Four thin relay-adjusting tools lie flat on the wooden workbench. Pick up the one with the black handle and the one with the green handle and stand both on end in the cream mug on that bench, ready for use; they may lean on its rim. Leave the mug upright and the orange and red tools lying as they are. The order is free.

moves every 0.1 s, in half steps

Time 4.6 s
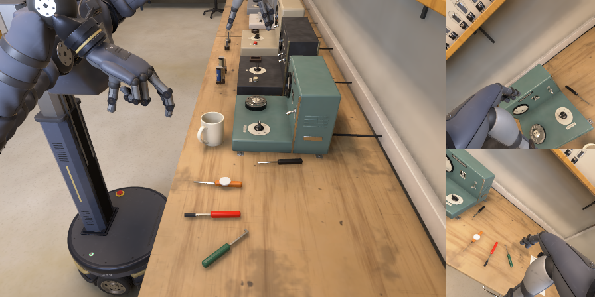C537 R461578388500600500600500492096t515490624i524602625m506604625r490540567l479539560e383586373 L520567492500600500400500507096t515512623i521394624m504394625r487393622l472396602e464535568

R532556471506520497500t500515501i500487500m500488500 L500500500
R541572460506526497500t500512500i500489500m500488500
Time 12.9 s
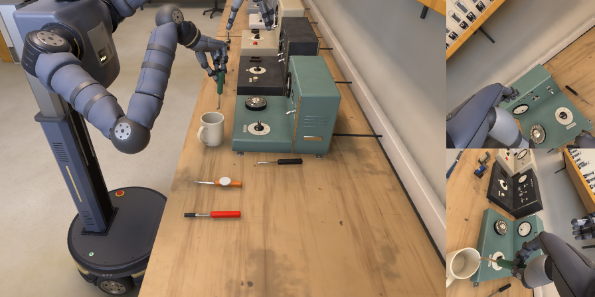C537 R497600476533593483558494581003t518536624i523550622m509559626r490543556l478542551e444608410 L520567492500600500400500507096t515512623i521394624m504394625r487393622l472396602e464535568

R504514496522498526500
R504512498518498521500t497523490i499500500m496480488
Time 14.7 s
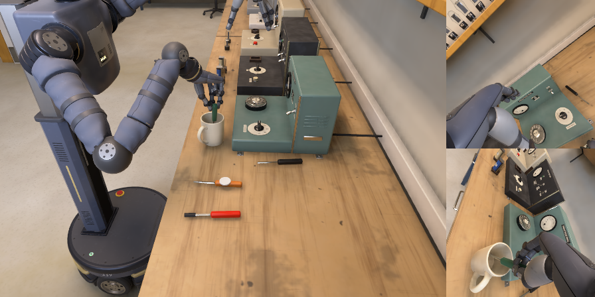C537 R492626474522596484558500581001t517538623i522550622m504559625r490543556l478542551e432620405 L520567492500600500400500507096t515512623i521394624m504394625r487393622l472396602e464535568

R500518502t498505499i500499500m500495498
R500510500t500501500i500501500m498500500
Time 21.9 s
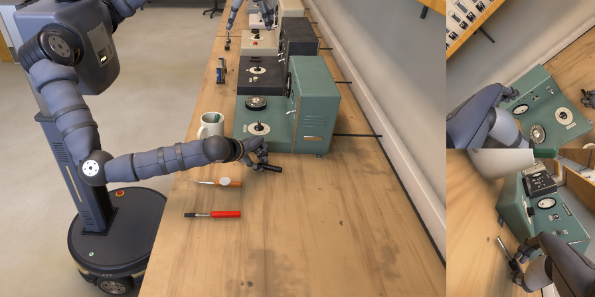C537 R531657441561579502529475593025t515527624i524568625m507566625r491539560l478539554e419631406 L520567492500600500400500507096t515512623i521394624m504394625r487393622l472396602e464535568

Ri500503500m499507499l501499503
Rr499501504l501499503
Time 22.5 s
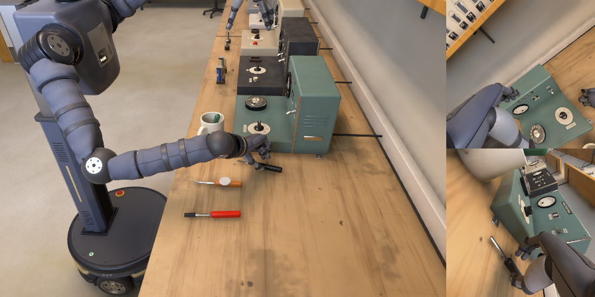C537 R532655441555583501530479593032t515523624i524571625m506571626r490540565l479538558e422629406 L520567492500600500400500507096t515512623i521394624m504394625r487393622l472396602e464535567

R524482496494496529500m500500499l500501501
R528482494493496533500
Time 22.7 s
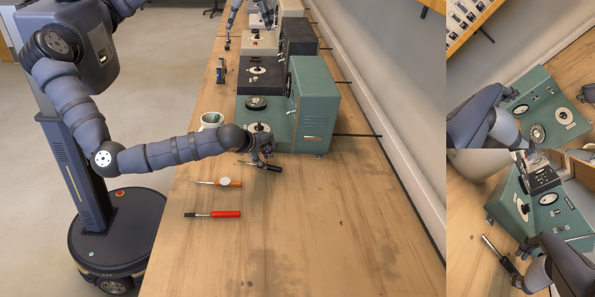C537 R534653440545589500531485594032t515523624i524571625m506571625r490540566l479539559e429625407 L520567492500600500400500507096t515512623i521394624m504394625r487393622l472396602e464535567

R528486496493496533500
R530486493493496533500
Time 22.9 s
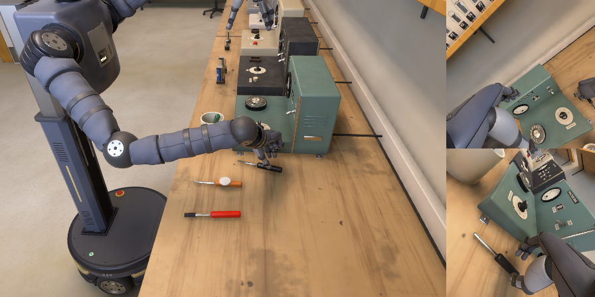C537 R537652440534594498531491595033t515523624i524571625m506571625r490540566l479539559e437619410 L520567492500600500400500507096t515512623i521394624m504394625r487393622l472396602e464535567

R528488494493498531500
R522490496494498525500
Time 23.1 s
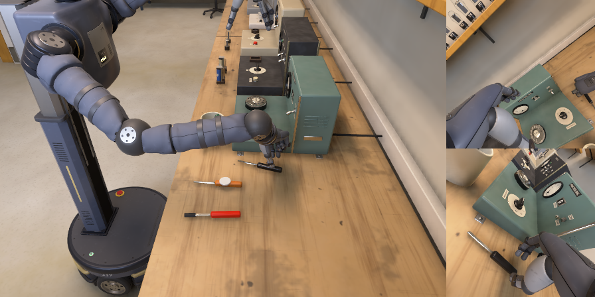C537 R540651439523597496531497595033t515523624i524571625m506571625r490540566l479539559e445613414 L520567492500600500400500507096t515512623i521394624m504394625r487393622l472396602e464535567

R516494499496498518500
R508496499499498510500
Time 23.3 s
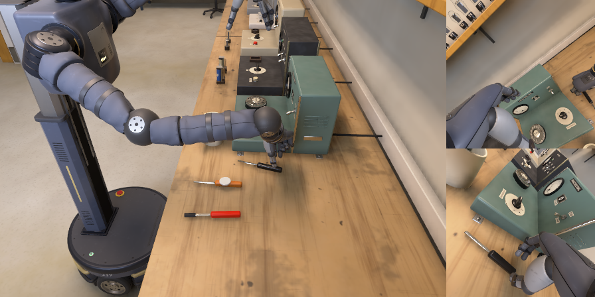C537 R541650439517598495530500595033t515523624i524571625m506571625r490540566l479539559e450608418 L520567492500600500400500507096t515512623i521394624m504394625r487393622l472396602e464535567

hold
hold
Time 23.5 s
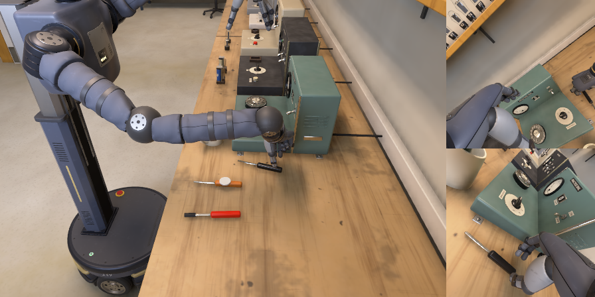C537 R541650439516599495529500596033t515523624i524571625m506571625r490540566l479539559e451607419 L520567492500600500400500507096t515512623i521394624m504394625r487393622l472396602e464535567

hold
R500514498500506500500
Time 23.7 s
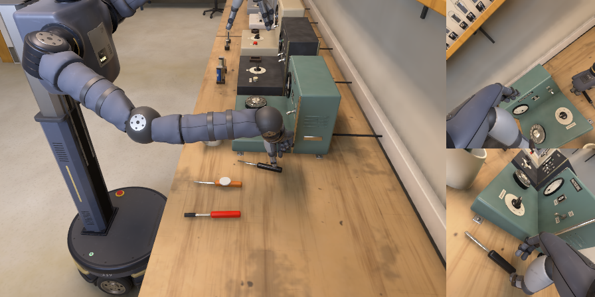C537 R541651438517599495530500595033t515523624i524571625m506571625r490540566l479539559e451607419 L520567492500600500400500507096t515512623i521394624m504394625r487393622l472396602e464535567

R498528498500508500500t500504500i500497500m500496500
R498530498500506500500t500505500i500496500
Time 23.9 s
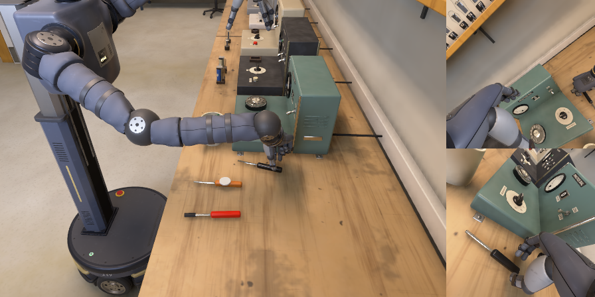C537 R541654438516599495533500594029t515525624i524569625m506569625r490540566l479539559e450608419 L520567492500600500400500507096t515512623i521394624m504394625r487393622l472396602e464535567

R500526498m500496500
R500520500t500504500i500496500m500496500
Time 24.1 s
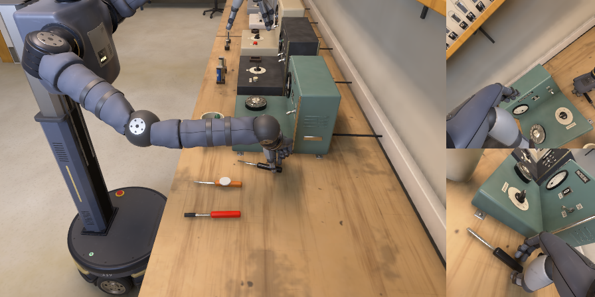C537 R541657438516599495534500594024t515528624i524567625m506567625r490540566l479539559e450609419 L520567492500600500400500507096t515512623i521394624m504394625r487393622l472396602e464535567

R498512500t500504500i500496500m500496500
Rt500504500m500496500
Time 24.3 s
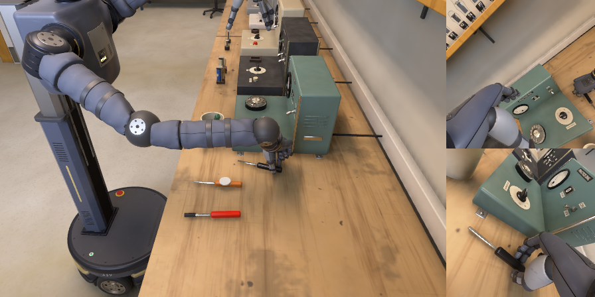C537 R541658438516599495534500594019t515530624i524564625m506564625r490540566l479539559e450610420 L520567492500600500400500507096t515512623i521394624m504394625r487393622l472396602e464535568

R500502500t500504500i500496500m500496500
Rt500504500i500496500m500496500
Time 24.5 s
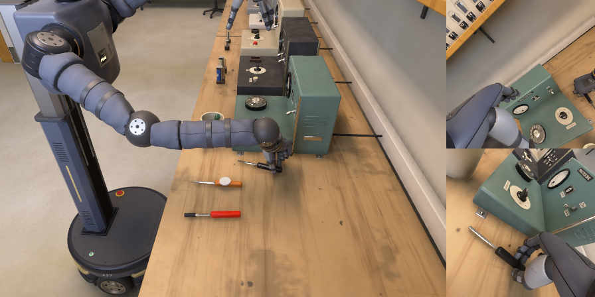C537 R541658438516599495534500594015t516532624i524562625m506562625r490540566l479539559e450610420 L520567492500600500400500507096t515512623i521394624m504394625r487393622l472396602e464535568

Rt499504500i500496500m500495500
Rt499499500i500498500m500501500
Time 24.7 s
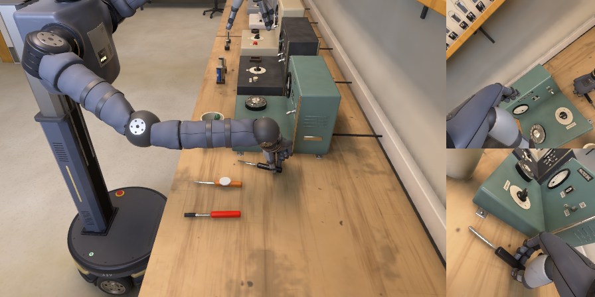C537 R541658438516599495534500594013t515532625i524561625m506561626r490540566l479539559e450610420 L520567492500600500400500507096t515512623i521394624m504394625r487393622l472396602e464535568

Rt501510497i499496499m500496498r500500499l500500499
R500498500t502521492i498492497m500492496r500500497l500500497
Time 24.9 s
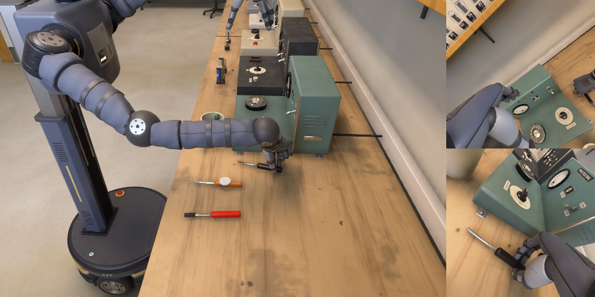C537 R541658438516599495534500594012t515533624i524561625m506561625r490540565l479539559e450610420 L520567492500600500400500507096t515512623i521394624m504394625r487393622l472396602e464535568

R498486500t503529488i498488495m499487494l501500497
R498470502t503526489r500500497
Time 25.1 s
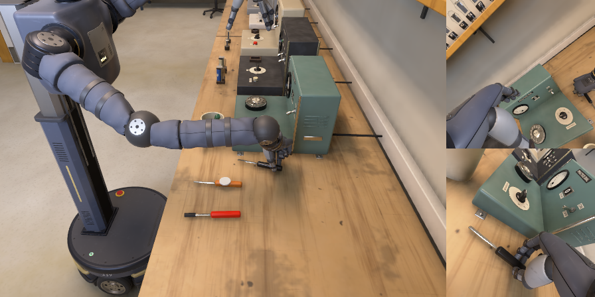C537 R541656438516599495534500594010t515535624i524561625m506561625r490540563l479539557e450610419 L520567492500600500400500507096t515512623i521394624m504394625r487393622l472396602e464535568

R494452504498502496500t503526489i498487495m499486494r500500497l501501498
R491436507493502493500l501501498
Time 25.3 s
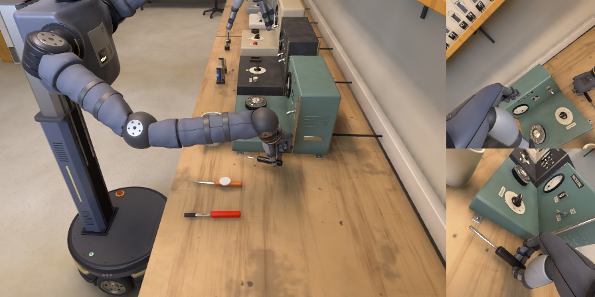C537 R540650439518598493534500594010t515535624i524561625m506560625r490540561l479540555e449610417 L520567492500600500400500507096t515512623i521394624m504394625r487393622l472396602e464535568

R485430511489506485500r500500497l500500498
R481430518484510475500r500500497l500500498
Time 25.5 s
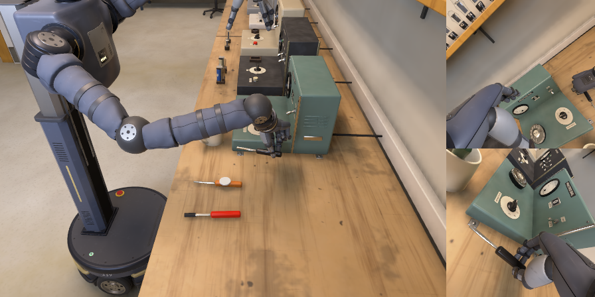C537 R539642440525596487537503593010t515535624i523561625m506560625r490540560l479540554e446610414 L520567492500600500400500507096t515512623i521394624m504394625r487393622l472396602e464535567

R474434524481512471500
R470436529481512471500r500501498l500501498e465504461
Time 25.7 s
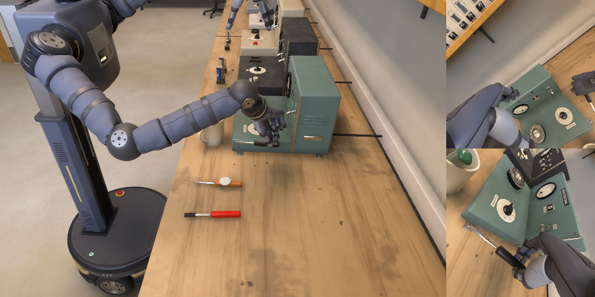C537 R536635442534591479542505591010t516535624i523561625m506560625r490540559l479540553e441612409 L520567492500600500400500507096t515512623i521394624m504394625r487393622l472396602e464535567

R467440533481510471500
R463442535481510471500
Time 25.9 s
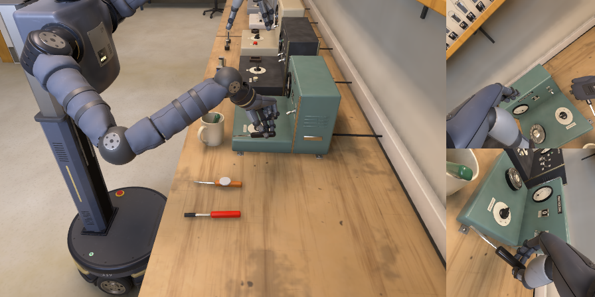C537 R532628445543585471546507588010t516535624i523561625m506560625r490541558l479541552e438612405 L520567492500600500400500507096t515512623i521394624m504394625r487393622l472396602e464535568

R461446537481510471500r500501499l500501499
R459450540481512471500
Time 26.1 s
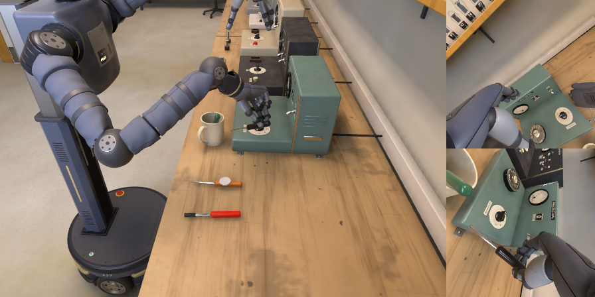C537 R528622449551578463551508586010t516535624i523561625m506560625r490541557l478541552e436613403 L520567492500600500400500507096t515512623i521394624m504394625r487393622l472396602e464535568

R458454544481512471500
R458456544479510472500r499501499
